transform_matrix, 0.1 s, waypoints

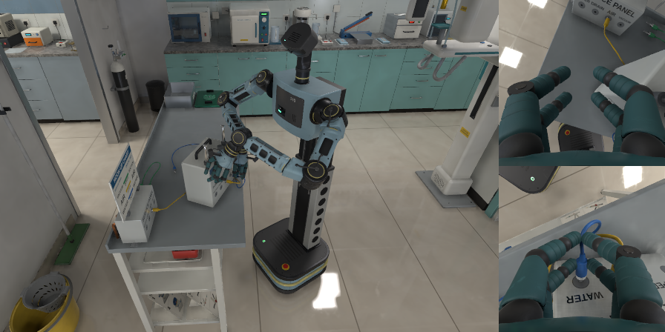R 320 -101 916, 17 11 -98, 75 63 21, 0, tips 19 -8 132, 19 7 131, -19 13 131, -19 -13 131. L 554 73 1132, 53 -24 -81, -17 -97 18, 25, tips 19 21 131, 19 -21 131, -19 -21 131, -19 20 132. Base. Camera 952 1002 1928, -43 -68 -60, -84 54 -1
right matrix: -0.639 0.749 0.174 0.320 0.769 0.629 0.114 -0.101 -0.024 0.207 -0.978 0.916; gripper: 0.000; thumb: 0.019 -0.008 0.132; index: 0.019 0.007 0.131; middle: -0.019 0.013 0.131; ring: -0.019 -0.013 0.131
left matrix: 0.828 -0.174 0.534 0.554 -0.047 -0.969 -0.243 0.073 0.559 0.176 -0.810 1.132; gripper: 0.025; thumb: 0.019 0.021 0.131; index: 0.019 -0.021 0.131; middle: -0.019 -0.021 0.131; ring: -0.019 0.020 0.132
base: 0.000 0.000 0.000

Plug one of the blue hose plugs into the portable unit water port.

right matrix: -0.630 0.756 0.178 0.331 0.776 0.622 0.103 -0.115 -0.033 0.203 -0.979 0.913; thumb: 0.019 0.025 0.108; index: 0.019 -0.036 0.094; middle: -0.019 -0.029 0.098; ring: -0.019 0.029 0.098
left matrix: 0.828 -0.173 0.533 0.556 -0.047 -0.969 -0.242 0.070 0.558 0.175 -0.811 1.131; gripper: 0.024
base: -0.001 -0.001 -0.002
